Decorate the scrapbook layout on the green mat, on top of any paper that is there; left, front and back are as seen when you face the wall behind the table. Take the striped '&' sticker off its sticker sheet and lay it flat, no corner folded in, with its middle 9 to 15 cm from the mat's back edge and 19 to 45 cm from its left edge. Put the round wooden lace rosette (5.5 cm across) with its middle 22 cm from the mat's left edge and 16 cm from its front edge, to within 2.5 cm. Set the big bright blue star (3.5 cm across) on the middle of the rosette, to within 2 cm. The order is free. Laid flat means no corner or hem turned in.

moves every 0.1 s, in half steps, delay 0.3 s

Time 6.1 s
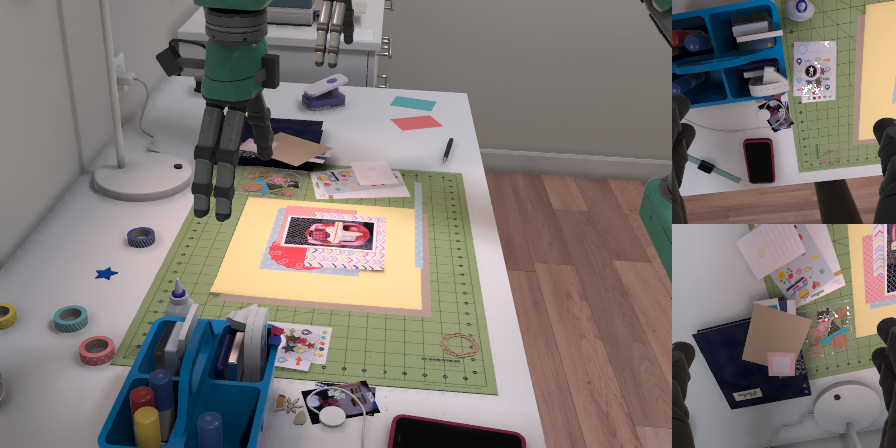C529 R506596579500600500473500404126t500425646i512574647m488574647e562511553 L479589430500600500527500596126t500575645i512426647m488426647e540507419

hold
R502512496t500506500i500494500m500494500
R502530494t500512500i500489500m500489500
R501542492i500489500m500489500
R501546492t500510499i500490499m500490499
R503546492t500507500i500489500m500489500
R503546492t500506500i500489500m500489500
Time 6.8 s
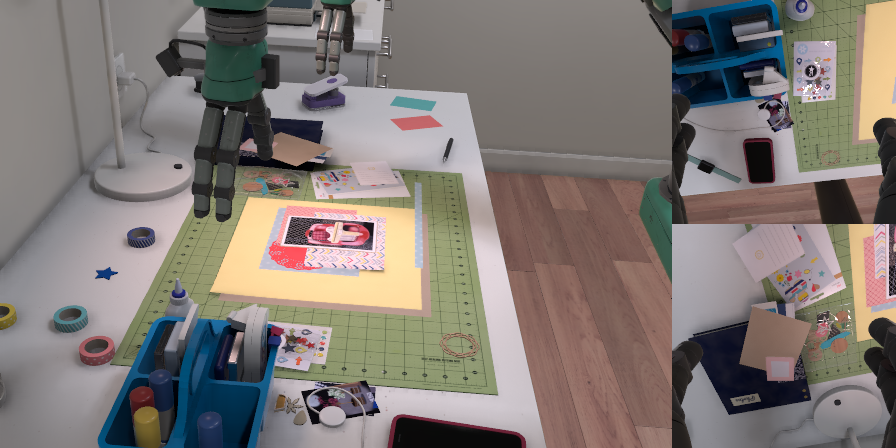C529 R506601578500600500473500404115t500433646i512566647m488566647e561512553 L479589430500600500527500596126t500575645i512426647m488426647e540507419

R501546492t500505500i500488500m500488500
R501546492t500506500i500489500m500489500
R502546494t500507500i500489500m500489500
R502546494498500500500t500508500i500488500m500488500
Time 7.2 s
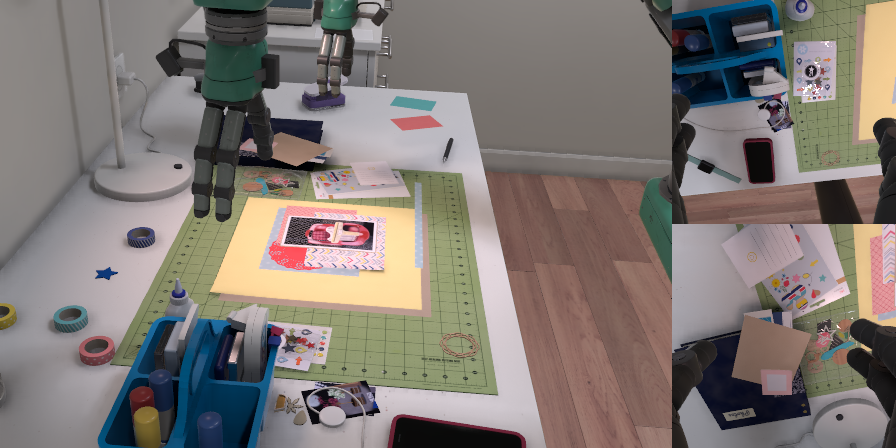C529 R507611576500600500473500404094t500442646i512553647m488553647e560516554 L479589430500600500527500596126t500575645i512426647m488426647e540507419

R504546494t500509500i500488500m500488500
R502548494t500509500i500490500m500490500
R500548496500500502500t500509500i500495500m500495500
R500548496t500508500i500496500m500496500
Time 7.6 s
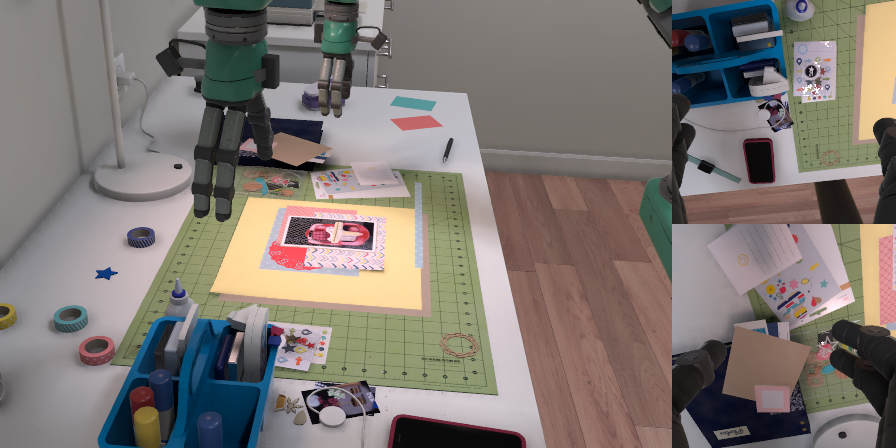C529 R507619575500600500473500404076t500449646i512542647m488542647e559520554 L479589430500600500527500596126t500575645i512426647m488426647e540507419

R504548496t500511500i500498500m500498500
R502548496t500504499i500495499m500495499
R500544498t500513497i500488497m500488497
R502540498t500503500i500501500m500501500
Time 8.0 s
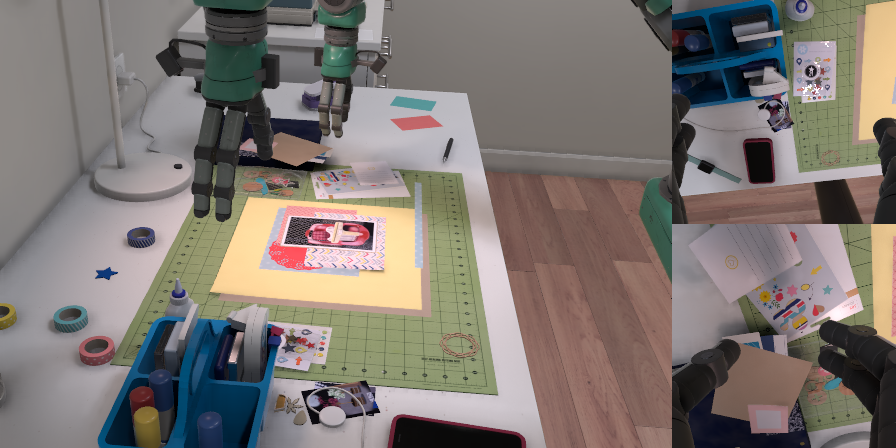C529 R507631574500600499473499404055t500460646i512533647m488533647e557525555 L479589430500600500527500596126t500575645i512426647m488426647e540507419

R502526498i500503501m500503501
R500510500
hold
Ri500501500m500501500
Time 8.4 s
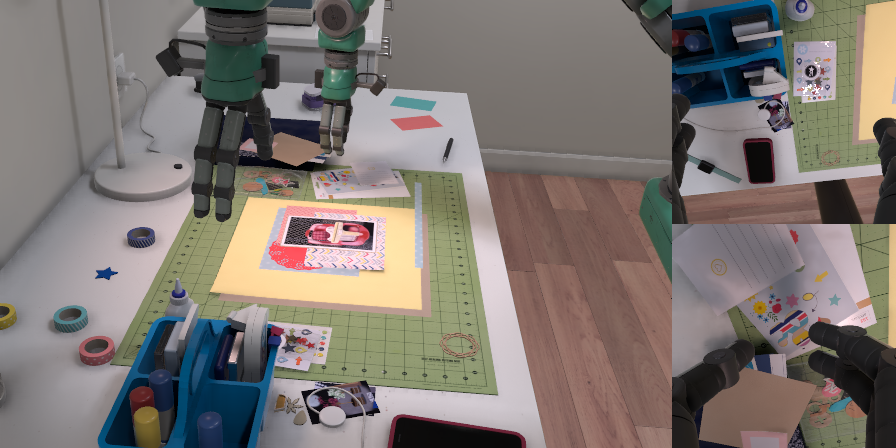C529 R508640573500600499473499404040t500470645i512527646m488527646e555531556 L479589430500600500527500596126t500575645i512426647m488426647e540507419

hold
R498500500
hold
R498500500
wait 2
R500502500
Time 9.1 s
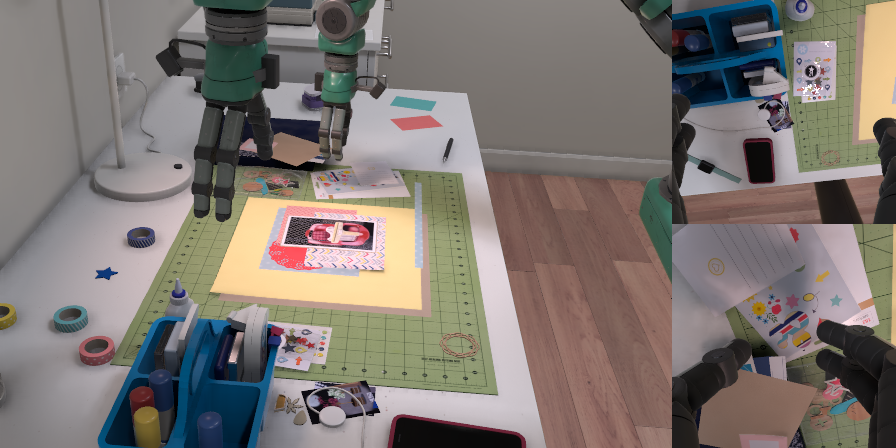C529 R507641573500600499473499404047t500468646i512531647m488531647e554532556 L479589430500600500527500596126t500575645i512426647m488426647e540507419

R500518500
R498536500498500500500
R500544500
R500544500
R502536500
R502526498
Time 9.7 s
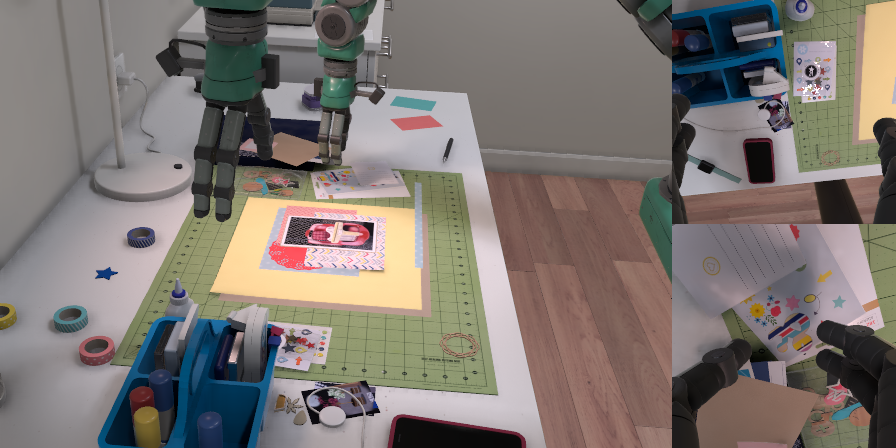C529 R507643573500600499473499404047t500468646i512531647m488531647e553535557 L479589430500600500527500596126t500575645i512426647m488426647e540507419

R500518500
R500512500
hold
hold
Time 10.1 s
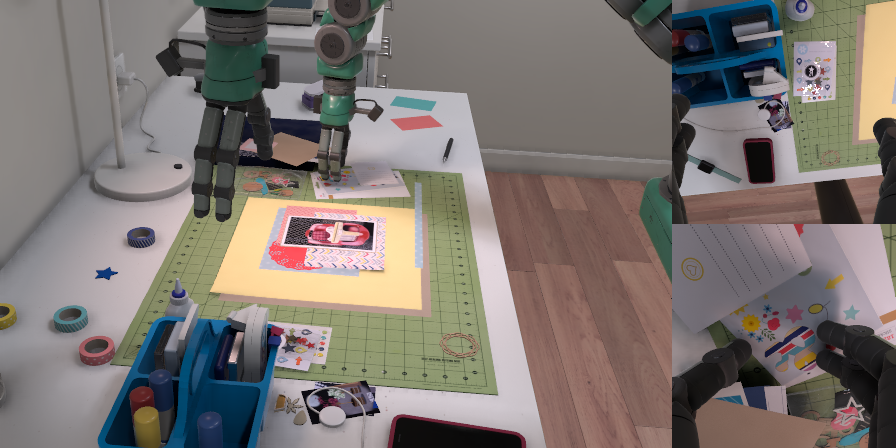C529 R507652573500600498473498404047t500468646i512531647m488531647e551540558 L479589430500600500527500596126t500575645i512426647m488426647e540507419

Rt500499500
R500506500
R500508500
hold
R500510500t500501500i500498500m500498500
Rt500503500
Rt500508499i500494499m500494499
Rt500512497i500491498m500491498
Rt500513497i500490498m500490498
Ri500491499m500491499
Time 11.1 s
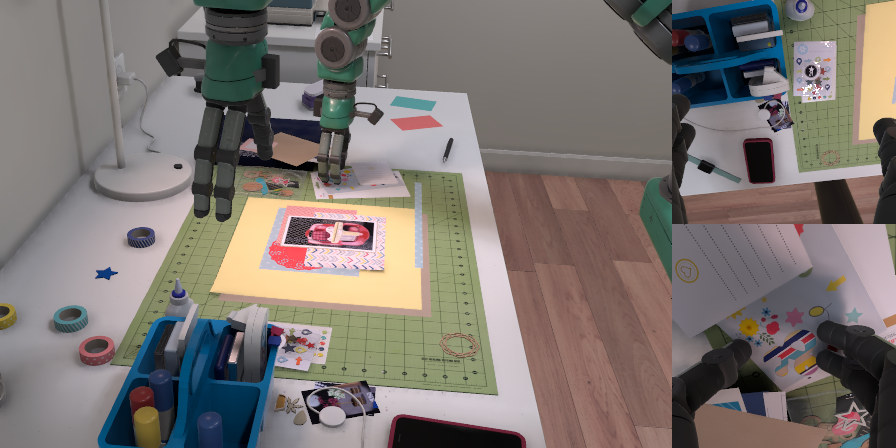C529 R507653573500600498473498404046t500468645i512531646m488531646e551540558 L479589430500600500527500596126t500575645i512426647m488426647e540507419

Rt500508499i500493500m500495500
Rt500504500i500495500m500498500
Rt500503500i500497500
Rt500502501i500498501m500501501
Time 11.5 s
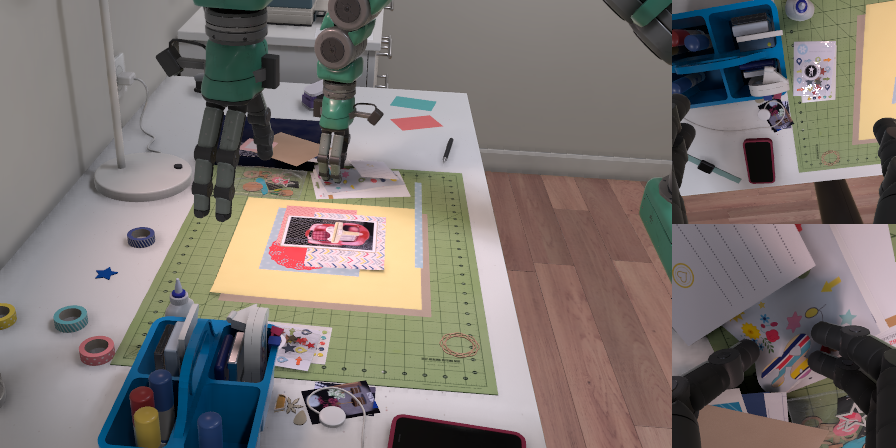C529 R507653573500600498473498404034t500474644i512527645m488524645e551541558 L479589430500600500527500596126t500575645i512426647m488426647e540507419

R500506500t500501501
R500504498504500500500i500499501
R500504496508500497500i500498500
R500502496510500497500
R500498496510500497500
R500498496
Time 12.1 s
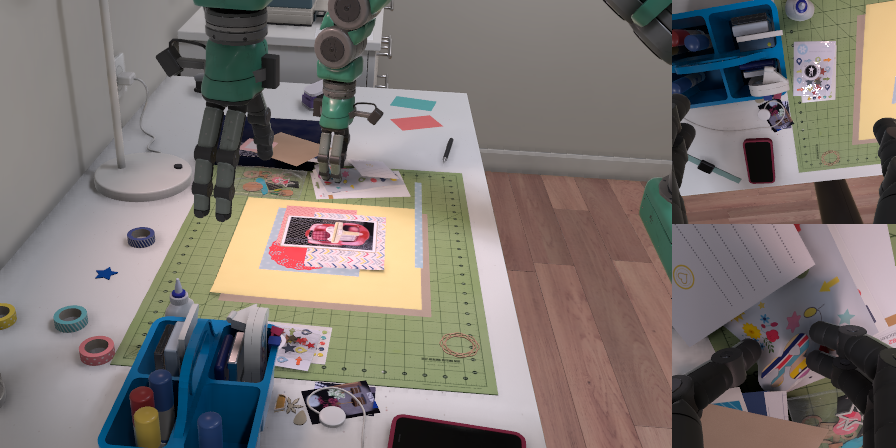C529 R507653573500600499473499404033t500474645i512526646m488524646e551540558 L479589430500600500527500596126t500575645i512426647m488426647e540507419

R500496498
hold
hold
Ri500499500
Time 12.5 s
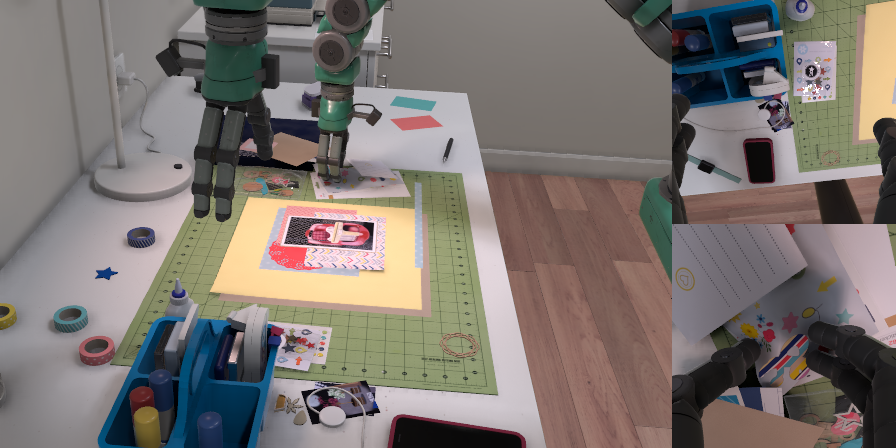C529 R507652572501600505473505404033t500474645i512525646m488524646e549539554 L479589430500600500527500596126t500575645i512426647m488426647e540507419

Rm500499500
Rt500501500
hold
R502500500i500499500
hold
R502500500
Rt500501500
hold
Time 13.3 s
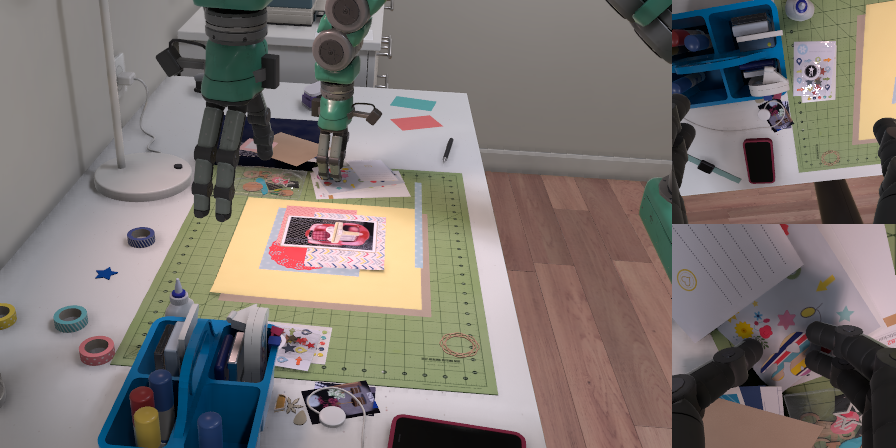C529 R507652572501600505473505404030t500476645i512523646m488523646e549539553 L479589430500600500527500596126t500575645i512426647m488426647e540507419

hold
R500498498t500504499i500497500m500497500
R498496496t500506498i500495499m500495499
R498498496t500506498i500495499m500495499
R498500496t500505499i500495499m500495499
R498500496
R498500496498500500500t500503500i500497500m500497500
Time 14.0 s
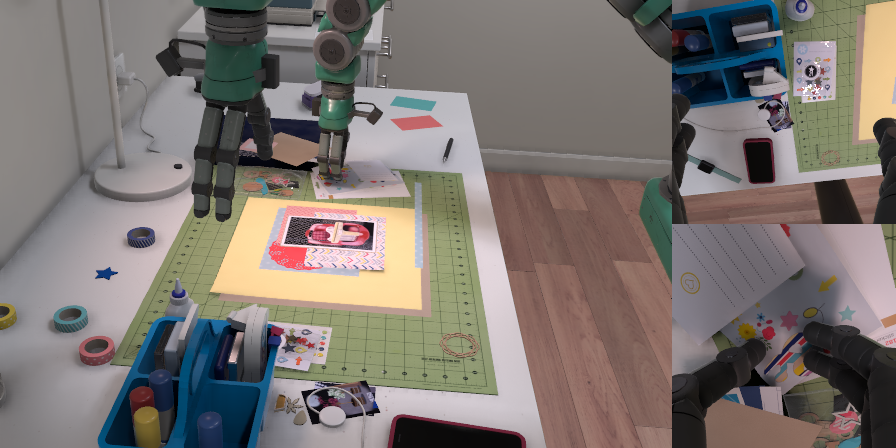C529 R507652572501600505473505404024t500479644i512521646m488521646e549538553 L479589430500600500527500596126t500575645i512426647m488426647e540507419

R498500496i500497500m500497500
R498500496t500502500
R496500496t500503500i500497500m500497500
R496502496
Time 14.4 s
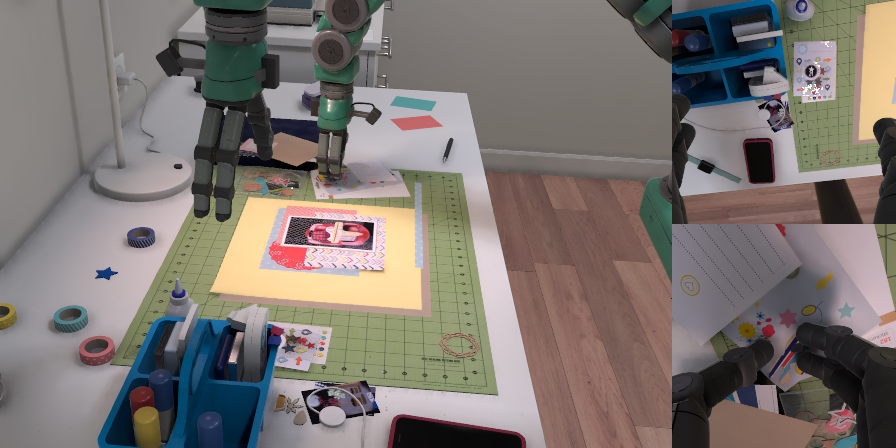C529 R506652571501600505473505404015t500484643i512516645m488516645e549539553 L479589430500600500527500596126t500575645i512426647m488426647e540507419

R498502494498500500500t500503500i500498500m500498500
R498500494i500497500m500497500
R498500496t500502500
R498500496498500502500t500502500i500497500m500497500
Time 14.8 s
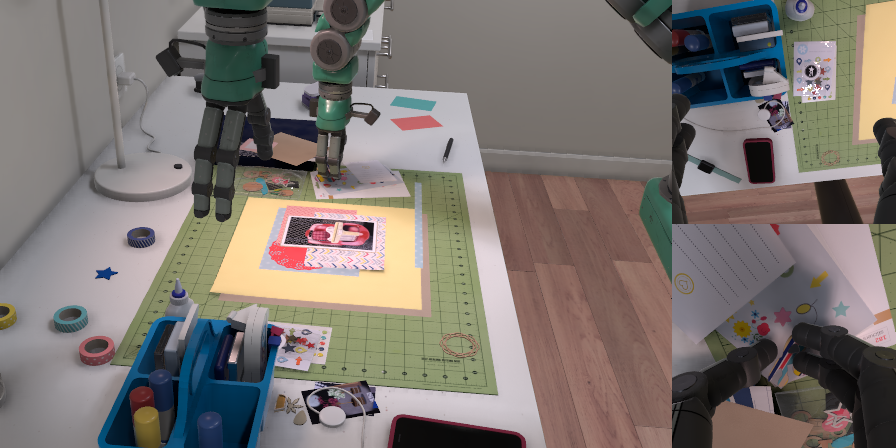C529 R506652570501600504473505404009t500487643i512513645m488513645e549539552 L479589430500600500527500596126t500575645i512426647m488426647e540507419

R496500494t500503499
R496500494i500498499m500498499
R498500494t500503499i500498499m500498499
R498500496t500502500i500498500
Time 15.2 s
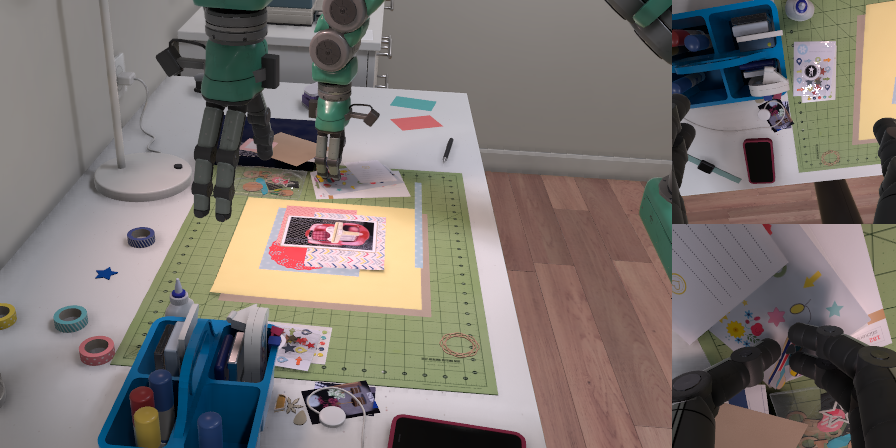C529 R505652569501600503473503404004t500489644i512511645m488511645e549539552 L479589430500600500527500596126t500575645i512426647m488426647e540507419

R498502496498500500500m500499500
R498502496
R498500494t500501500i500498500m500498500
R498500494
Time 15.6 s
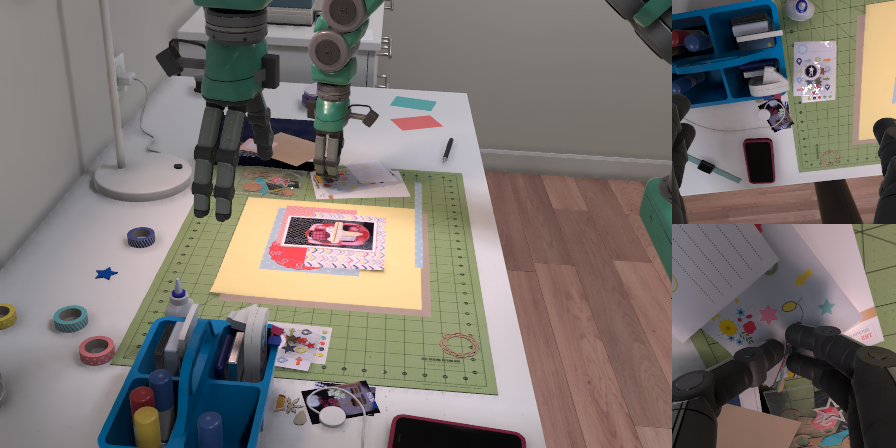C529 R505652568500600503473503404000t500492643i512509645m488509644e548539552 L479589430500600500527500596126t500575645i512426647m488426647e540507419

R498500498t500502499
Rt500502500
Rt500501500
Rt500500501m500500501
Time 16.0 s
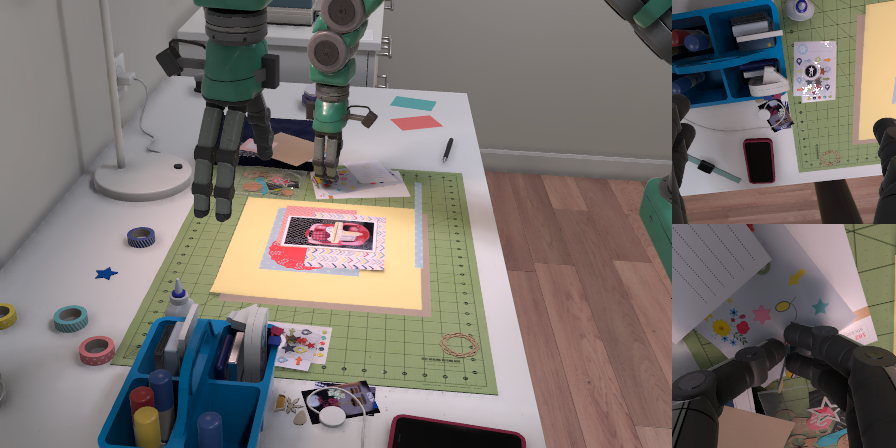C529 R504652567500600502473502404000t500492643i512508645m488507645e548539551 L479589430500600500527500596126t500575645i512426647m488426647e540507419

Rt500499501i500500501m500501501
R500498500
R500496500t500501500i500499500m500499500
R500492500
R500486498
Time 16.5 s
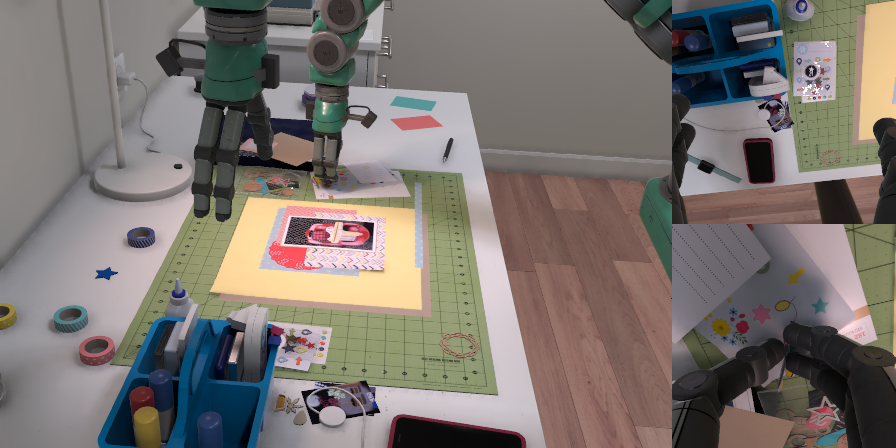C529 R504652567500600502473502404000t500492644i512508645m488508645e548539551 L479589430500600500527500596126t500575645i512426647m488426647e540507419

R500482496
R500478496t500499500m500500501
R500482496i500501500
R500490496
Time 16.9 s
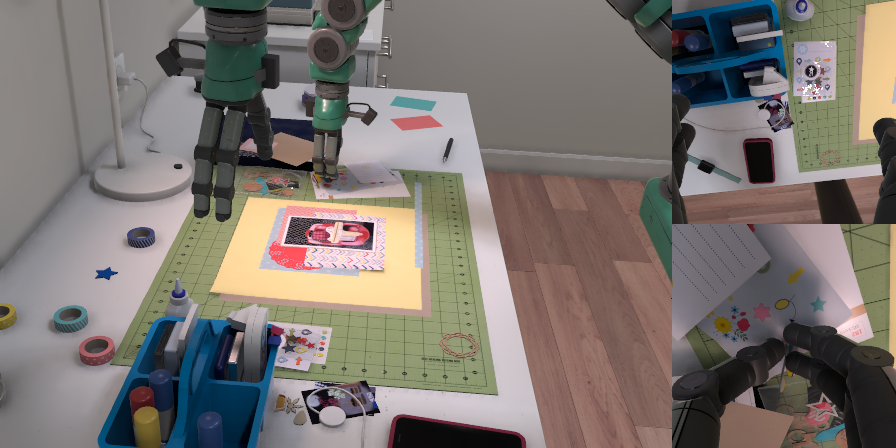C529 R504650567500600502473502404000t500492644i512508646m488507646e549538551 L479589430500600500527500596126t500575645i512426647m488426647e540507419

Rt500499501m500501500
R500500500
Rt500498501i500501501m500502500
hold
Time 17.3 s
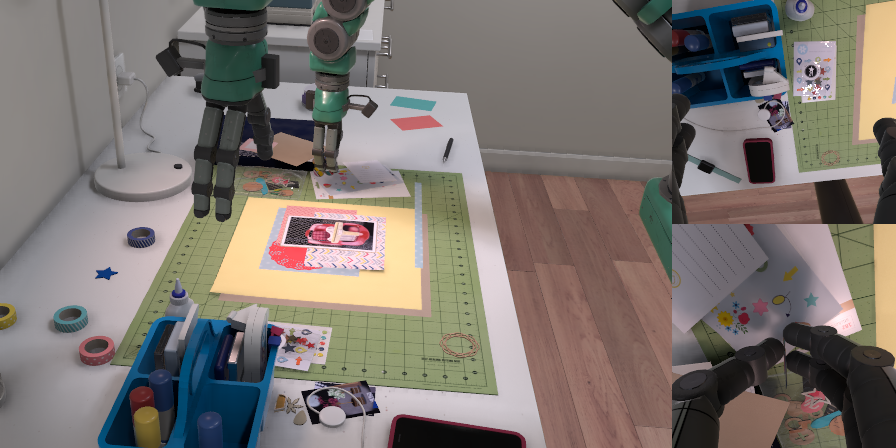C529 R504647566500600502473502404000t500491644i512508646m488508646e550535550 L479589430500600500527500596126t500575645i512426647m488426647e540507419

Rt500499500
Rt500505500i500496500m500496500
R500500498t500505500i500495500m500495500
R500498498t500505500i500495500
R500496498t500505500i500494500m500495500
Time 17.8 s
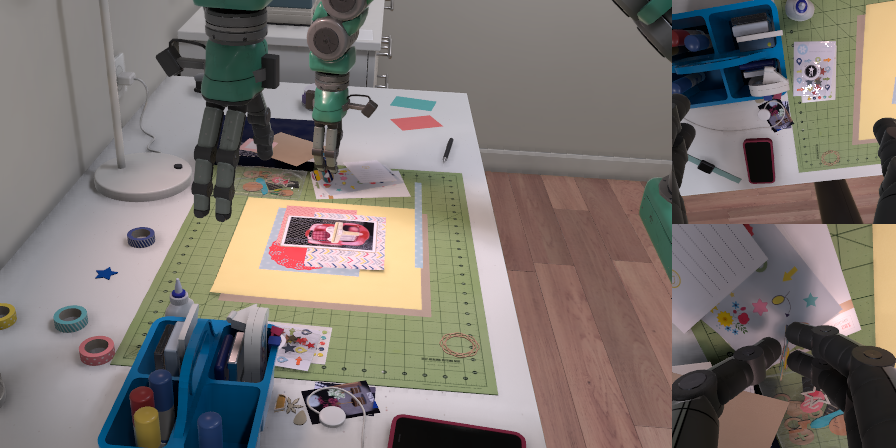C529 R504647566500600502473502404003t500489645i512509647m488509646e549535550 L479589430500600500527500596126t500575645i512426647m488426647e540507419

Rt500506500i500494500m500495500
Rt500502499i500497499m500499499
Rt500505498i500495498m500496499
Rt500506497i500494497m500495498
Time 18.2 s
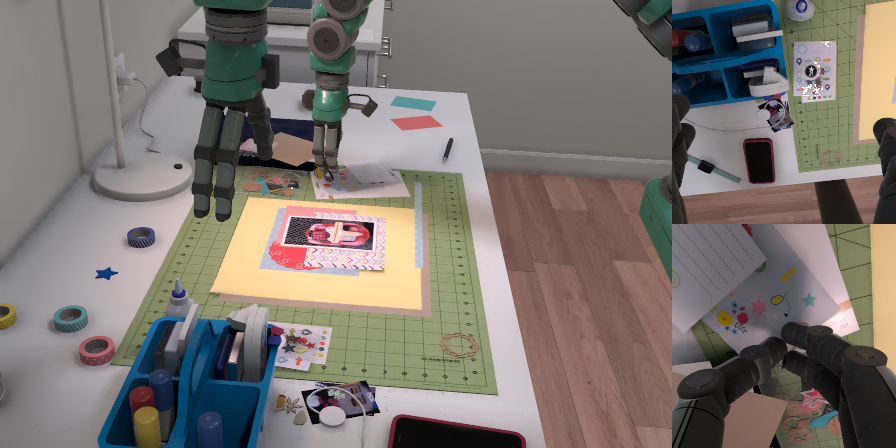C529 R504646566500600502473502404000t500493646i512506648m488506647e550535550 L479589430500600500527500596126t500575645i512426647m488426647e540507419

Rt500506498
Ri500495498
R500496500
R500484498498500500500
R495474492494498502500
R484466479490496503500
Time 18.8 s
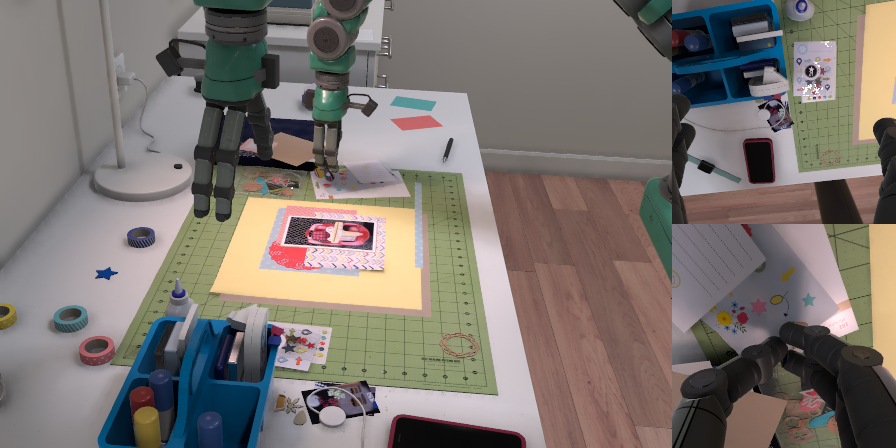C529 R504646566500600502473502404000t500494647i512505648m488505647e550535550 L479589430500600500527500596126t500575645i512426647m488426647e540507419

R473466464488496503500
R460476447486496503500
R455490433484496503500
R452498427486498503500
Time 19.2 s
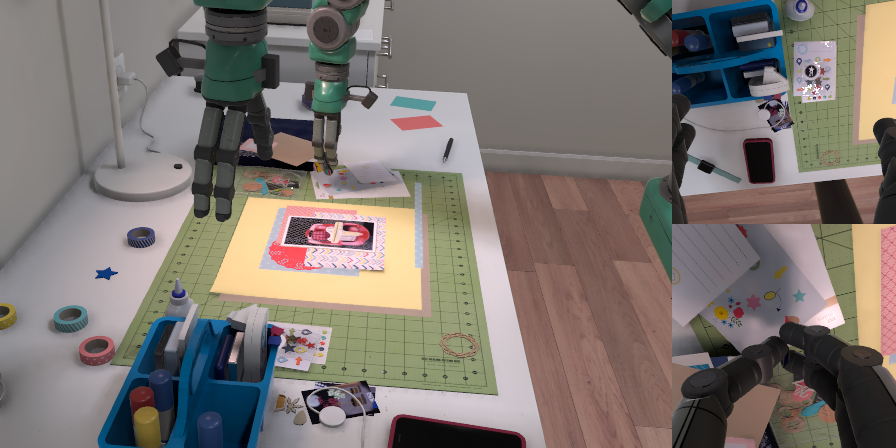C529 R503641563500600498474498403000t500494647i512505648m488505648e551532550 L479589430500600500527500596126t500575645i512426647m488426647e540507419

R449500430486498505500
R450502427484496503500
R453502429484496503500
R451498429486496505500
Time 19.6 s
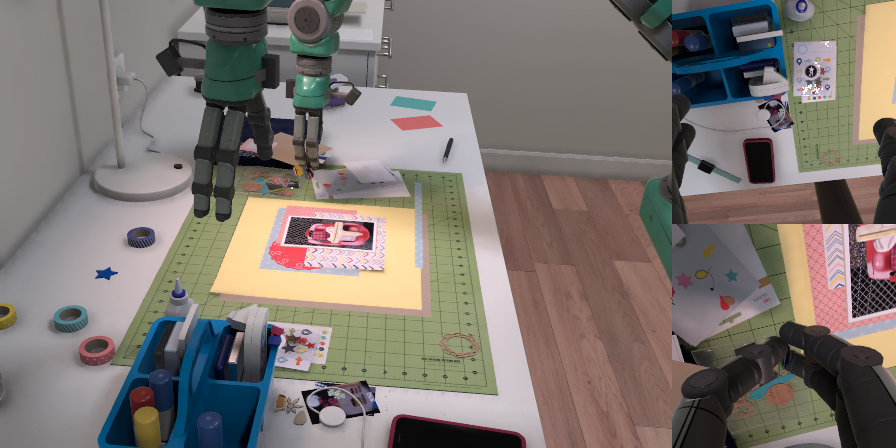C529 R495638552498599489476489404000t500494647i512505648m488505648e547534545 L479589430500600500527500596126t500575645i512426647m488426647e540507419

R453506431486496505500
R457520435486496505500
R464532451486498505500
R480540471488498503500
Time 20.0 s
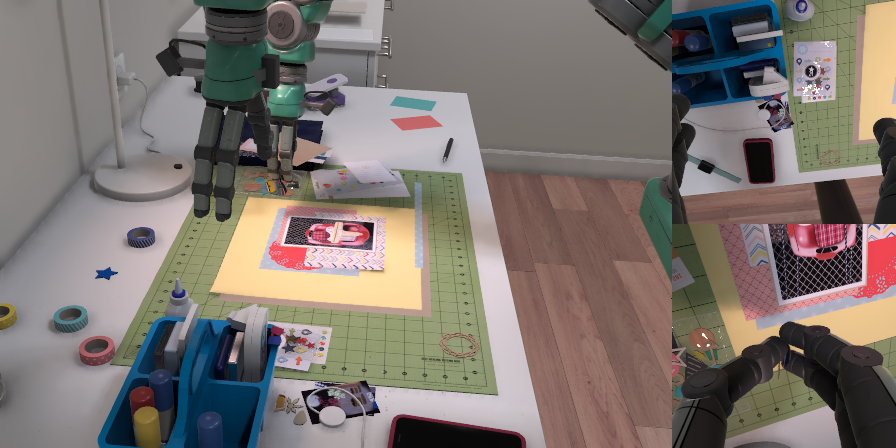C529 R483638534496597477480477405000t500494647i512505648m488505648e540539538 L479589430500600500527500596126t500575645i512426647m488426647e540507419

R493542490490498503500
R500534504
R503524510
R503518514
